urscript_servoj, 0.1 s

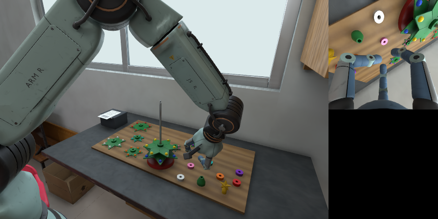R joints 38 30 104 49 51 -121, 455 -206 101, 33 40 -85, 58 62 52, 30, tips 0 -12 132, 24 14 147, -25 14 146. Torso joints 278. Base. Camera -35 -435 482, 73 58 -36, 62 -78 0
servoj([0.6708, 0.5157, 1.8183, 0.8590, 0.8949, -2.1151])
rq_move(202)
set_thumb([0.000, -0.012, 0.132])
set_index([0.024, 0.014, 0.147])
set_middle([-0.025, 0.014, 0.146])
set_torso([0.278])
set_base([0.000, 0.000, 0.0000])

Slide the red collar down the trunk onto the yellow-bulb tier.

servoj([0.7132, 0.6183, 1.6603, 0.8130, 0.9395, -2.0960])
rq_move(201)
set_base([0.000, 0.000, -0.0001])
